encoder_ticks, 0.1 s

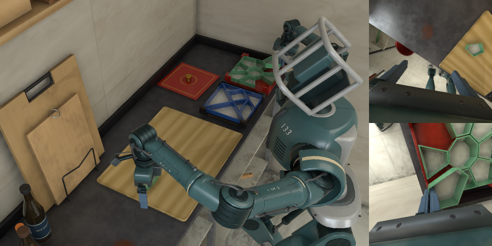R joints 102 127 -99 71 -95 83 -123, 58 -756 76, 8 -5 -100, 92 -38 10, 2. L joints 115 40 -103 80 108 -97 38, 523 246 271, 0 0 -100, 0 -100 0, 110. Torso joints 320. Base. Camera 311 1091 1301, 9 -74 -66, -99 -12 0
3212,3491,916,2857,971,2993,652,2,3361,2506,871,2954,3280,947,2482,110,320,0,0,2048

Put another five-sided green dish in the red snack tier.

3217,3485,904,2847,976,2989,649,0,3361,2506,871,2953,3280,947,2482,110,320,0,0,2048
